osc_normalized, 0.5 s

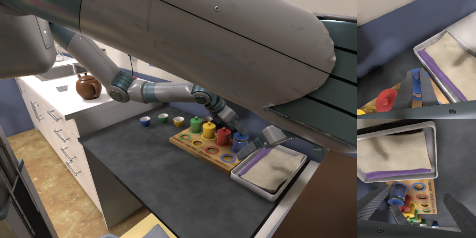R 650 -181 913, 0 60 -80, -100 0 0, 128. L 715 -34 894, 66 -9 -74, -14 -99 0, 15. Base. Camera 187 -599 1331, 36 82 -45, 91 -42 -4

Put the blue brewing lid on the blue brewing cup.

[0.000, 0.000, 0.000, 0.000, 0.000, 0.000, -0.99, -0.007, 0.008, -0.074, -0.004, -0.011, 0.000, 0.81, 0.000, 0.000, 0.000]
